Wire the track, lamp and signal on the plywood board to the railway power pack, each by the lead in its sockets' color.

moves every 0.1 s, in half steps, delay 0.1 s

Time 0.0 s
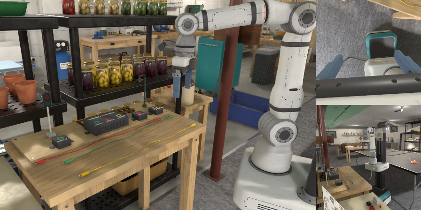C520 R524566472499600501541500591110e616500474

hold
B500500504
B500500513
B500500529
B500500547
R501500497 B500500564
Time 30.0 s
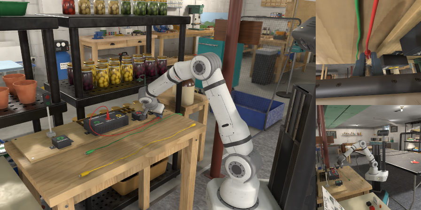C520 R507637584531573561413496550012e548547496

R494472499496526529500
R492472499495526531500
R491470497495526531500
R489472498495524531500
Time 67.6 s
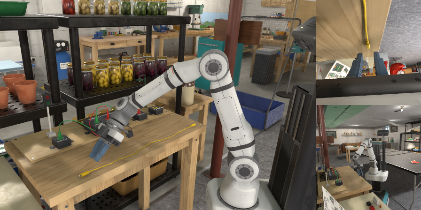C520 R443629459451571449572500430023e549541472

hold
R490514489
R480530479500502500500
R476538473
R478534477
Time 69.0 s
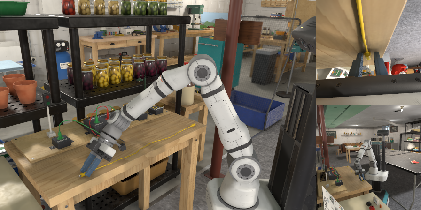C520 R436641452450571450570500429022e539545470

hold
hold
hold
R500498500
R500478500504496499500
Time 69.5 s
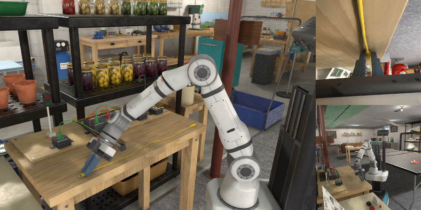C520 R436641452450571450570500429012e539545470

R498456502510492500500
R496436513518486501500
R492432526524482500500
R487438547530480499500
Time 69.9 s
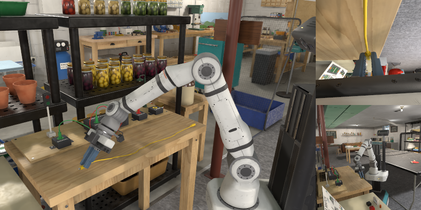C520 R435631453453575454575507435012e543543469

R486450563532478499500
R483464574532478499500
R482476578530478499500
R480482580531478501500
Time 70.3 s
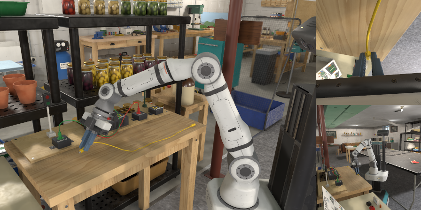C520 R432621469461586467585521452012e542544472

R480482580533476501500
R484480577532478499500
R490482579532478499500
R496482580533478501500
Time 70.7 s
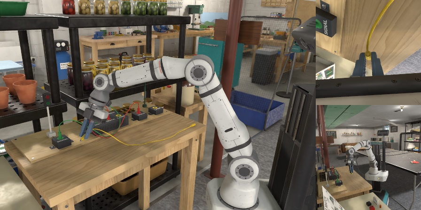C520 R429618483465591479591528470012e538546474

R503482581533478501500
R512482577532478499500
R520482576532478499500
R530484574532478499500
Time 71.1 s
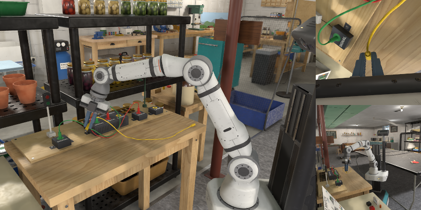C520 R430614500467594495594533492012e537547477

R535486569532478499500
R543488566532478499500
R550488561533478501500
R554490558533478501500
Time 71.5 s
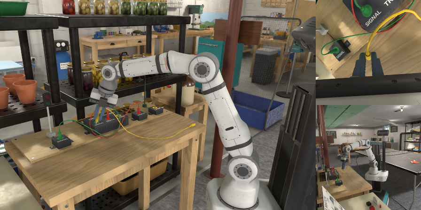C520 R439611516466593513593531517012e545543478

R556490558532478499500
R552494559532478499500
R548496563532478499500
R541502566532478499500
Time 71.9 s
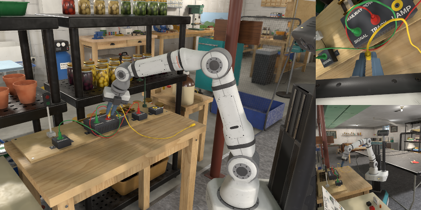C520 R449610526463589527590526536012e553540476

R534506572532478499500
R524512573532478499500
R516516574530478499500
R505520572530480499500
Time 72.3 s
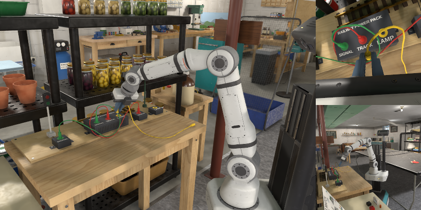C520 R455612543458581541581513557012e558538478

R498520567528480500500
R493520556524484500500
R491516546520486501500
R490514536512492502500
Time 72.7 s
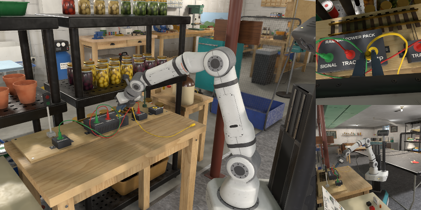C520 R454616555452573550573502568012e556540482

R492512528506496501500
R497506517
R499500506
hold
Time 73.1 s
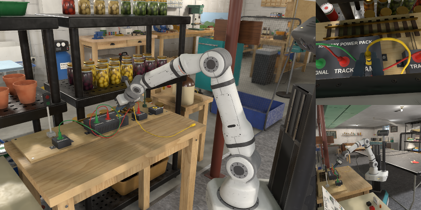C520 R453618559451571551572500569012e554541484

hold
hold
hold
R500508498
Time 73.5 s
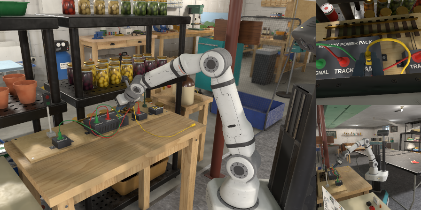C520 R453618559451571551572500569012e554541484

R499518496502500500500
R502522498
R502518500
R502510500
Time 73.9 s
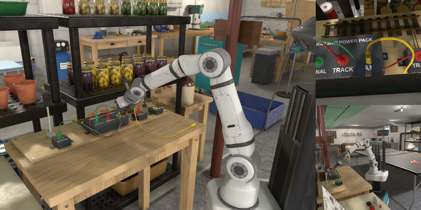C520 R453621559451571551572499569012e553541484

R500504500
hold
hold
R500512500
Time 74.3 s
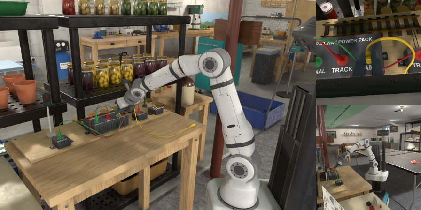C520 R453621559451570552572499569012e553541484

R500518500
R500524500
R502524500
R502526500
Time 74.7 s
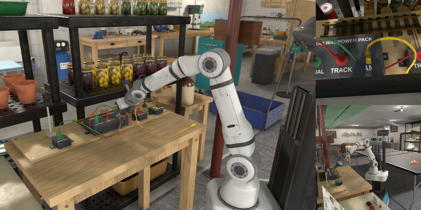C520 R453623559450569552572500569012e552541484

R500528500
R502524500497502496500
R502528500
hold
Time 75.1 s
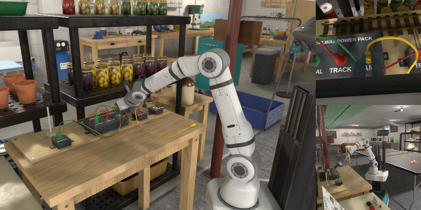C520 R453623559450569553572500569012e552542485

R502526500
R502516500
R502506498
R502500498
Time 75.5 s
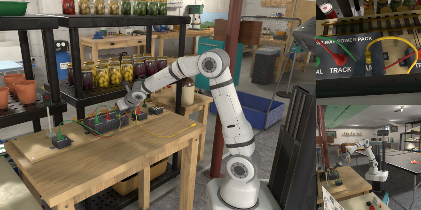C520 R453623559451569552572499569012e552542484

R502498498
R502496498
hold
hold
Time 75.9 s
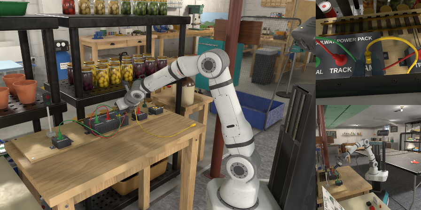C520 R453623559452571552572499569012e552542485

R502496498500500500511
hold
hold
R502500500
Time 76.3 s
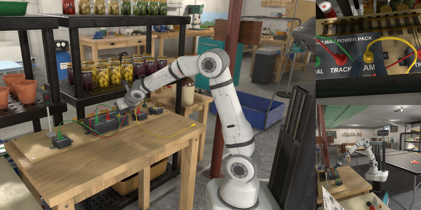C520 R453623559451570552572499569023e552542484

R504498497
R514482488
R525464476500498498500
R535456468498492488500
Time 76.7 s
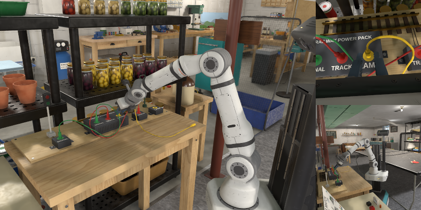C520 R456620556452571552572499569023e556540482

R539458467499484478500
R546464468500480472500
R553472473499478468500
R559484478497476466500
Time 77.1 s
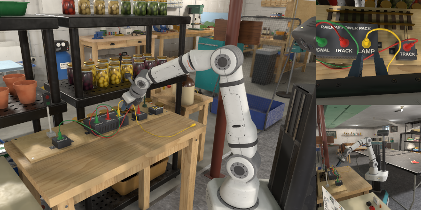C520 R465612550459579545561487578023e564537477

R562494484497476466500
R565500488499478468500
R567504489499478468500
R567504489499478468500
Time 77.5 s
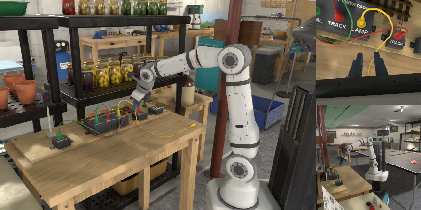C520 R479612547472588539543476587023e569535475

R565502490499478468500
R565502490499478468500
R565504490499478466500
R565504490499478466500
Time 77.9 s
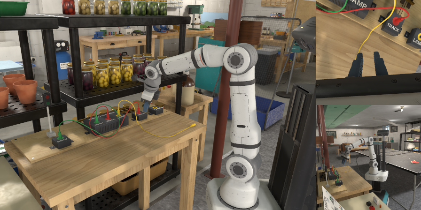C520 R492612544487593535522469592023e573535473

R565504490499476468500
R565502490499476468500
R566504492499478468500
R564508494499478468500
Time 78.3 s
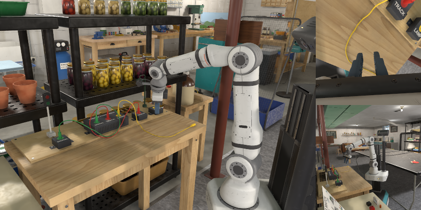C520 R506613542504594533499467594023e576534471

R564508498499478468500
R565510500499478466500
R561514504499478468500
R562518510499478468500
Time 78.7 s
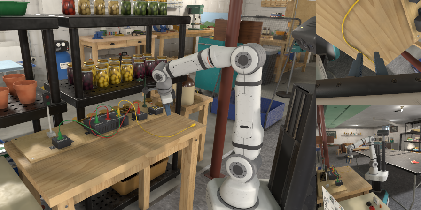C520 R518615542518592534479470593023e577534470

R561518515499478468500
R558522519499478466500
R554524522499478468500
R551528526499478468500
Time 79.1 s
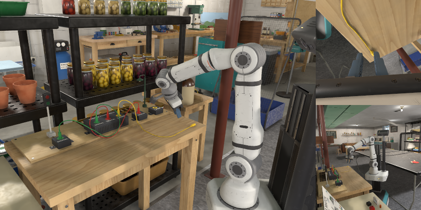C520 R530619546533586538458478588023e577534470

R549530529499478468500
R543530530499478470500
R539528530500480472500
R533524527500482476500
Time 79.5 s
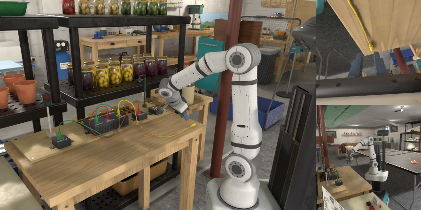C520 R541626552547577544440492579023e573535474

R524520525501486480500
R519516517499490484500
R512512514500492488500
R507506507
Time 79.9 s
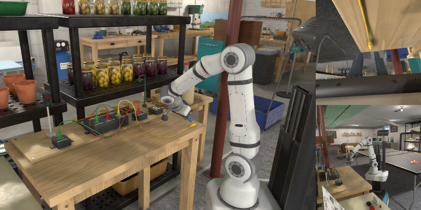C520 R545630557552571548433500574023e570536478

hold
hold
hold
R508514511500498500500
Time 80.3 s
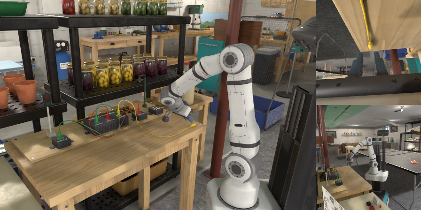C520 R545630557552570548432500573023e570536478

R518526523498496500500
R523534529498496500500
R520532525500496500500
R518528522500496500500
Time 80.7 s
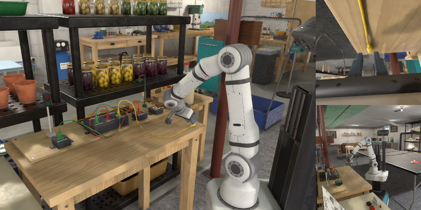C520 R549636562551571549430500572023e569536481

R515522518
R512518512
R507514507
R503508504
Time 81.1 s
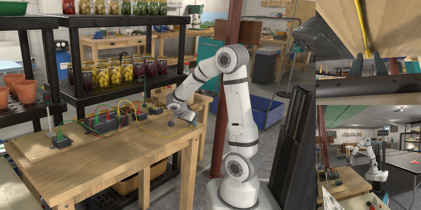C520 R551640565550571549430501571023e567537484

hold
hold
R500498500
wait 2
R500500500500498500478
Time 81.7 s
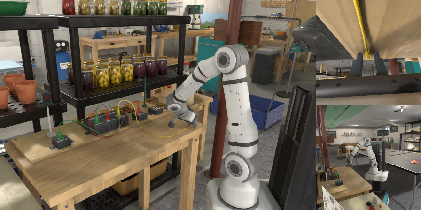C520 R551640565550571550430501571023e567537484

hold
hold
hold
hold
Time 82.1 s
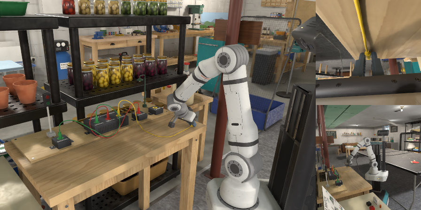C520 R551640565550571550429501570012e568537484

hold
R500490500501502504500
R498474502499506508500
R496460503500510514500
R495456505499516522500
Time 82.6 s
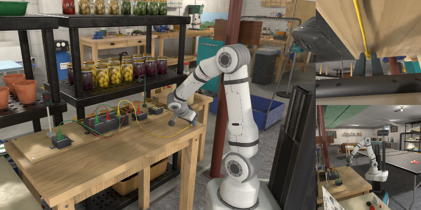C520 R551638565549572549430499572012e569537483

R491454507500522528500
R484454513501524530500
R477460518501522530500
R471464523501522532500
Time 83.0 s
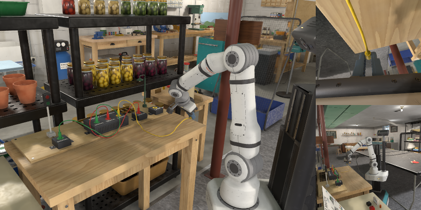C520 R549628567540581542444485582012e575535478

R468472525501524532500
R464478526501524532500
R462484526501522532500
R462486528501522532500
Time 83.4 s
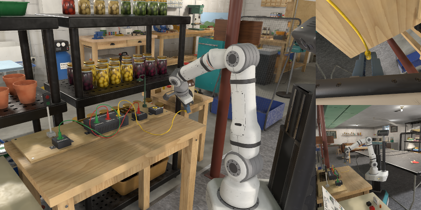C520 R542622572527589537463474589012e574535480

R462490528501522532500
R462490528501522532500
R462488528501522532500
R462488526499524533500
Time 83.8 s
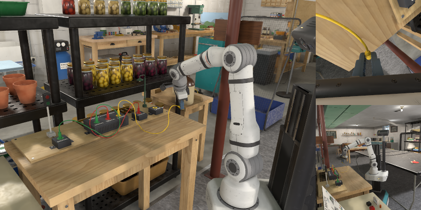C520 R535620577513593535482468593012e574536483

R464490528499524533500
R464490528501522532500
R464490528501522532500
R464492526501522532500
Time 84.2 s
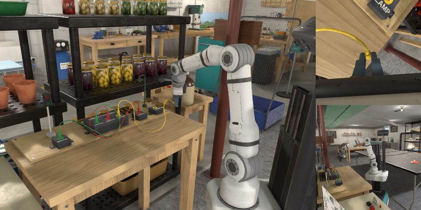C520 R527618583497594534505466594012e573537486

R464492528501524532500
R462494528501524532500
R464496528501522530500
R466500528501522530500
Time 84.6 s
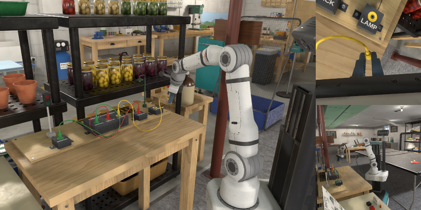C520 R518616589479591536531471590012e572538490

R466502528501522532500
R464504528501524532500
R466504528501524532500
R466508526501522532500
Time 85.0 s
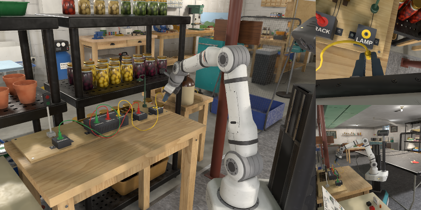C520 R512617594468585541549478585012e571539492

R468512525501522532500
R469514523501520530500
R475516522500518526500
R481514519501516522500
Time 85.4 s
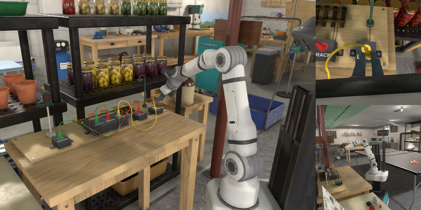C520 R504619600455575548566493575012e569540497

R482514515501512516500
R482514513501506508500
R485512510501504504500
R493506505
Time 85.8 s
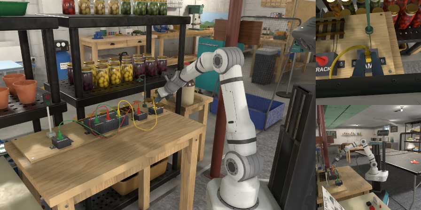C520 R501623604451571551572499569012e567542499

hold
hold
hold
hold
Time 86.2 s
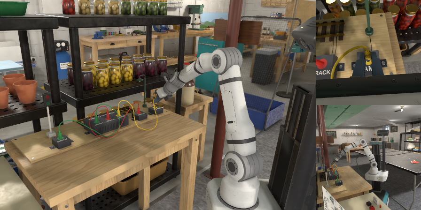C520 R500623604451570552572499569012e567542500

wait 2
R500502500
R498512498498498502500
R497522496
R498522498498498502500
R498516498
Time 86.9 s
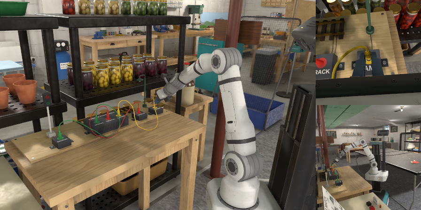C520 R500626604450570551572501570012e566543501

R500510500
hold
hold
hold
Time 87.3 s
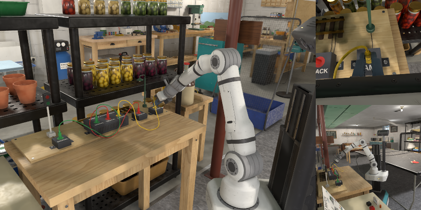C520 R500627604449570551571501570012e566543501

R500510500
R500518500
R500522500
R502522500
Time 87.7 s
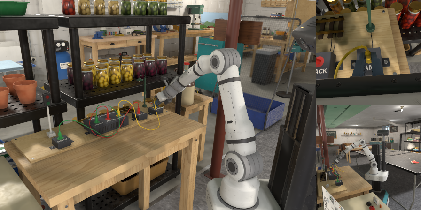C520 R500628604449569551571501570012e566543502

R500524500
R500522500
R500524500
R500528500
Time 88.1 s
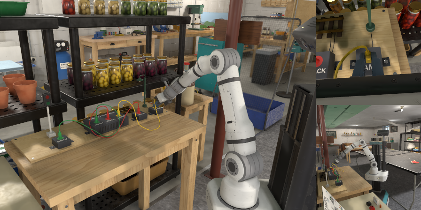C520 R500629604449569552571501570012e566543502

hold
hold
R502518500
R502506500
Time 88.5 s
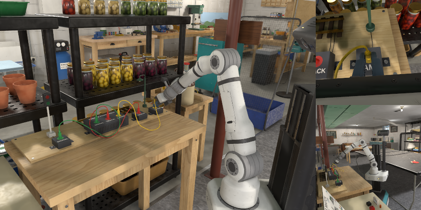C520 R500629604449568552571501570012e566543502

R502502500
R502498500
hold
hold
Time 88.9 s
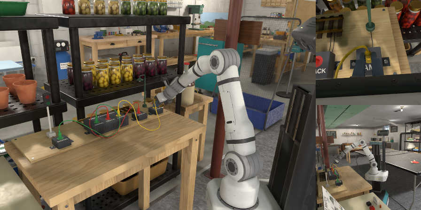C520 R500629604449570550571501570012e566543502

R502498498500502500522
hold
hold
hold
